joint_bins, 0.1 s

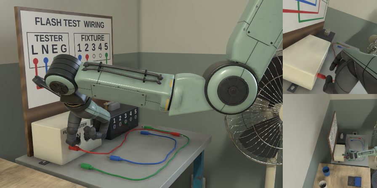R joints -65 18 82 -41 -102 116, 437 410 944, 24 18 -95, 60 -80 0, 8, tips 22 37 129, 24 77 131, 8 53 89, -13 48 79. Torso joints 797. Base. Camera -323 498 1234, 93 -32 -20, -33 -94 0

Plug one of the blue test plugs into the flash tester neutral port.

129 114 145 127 133 123 18 128 128 128 128 128 128 128 128 128 128 128 128 128 128 128 128
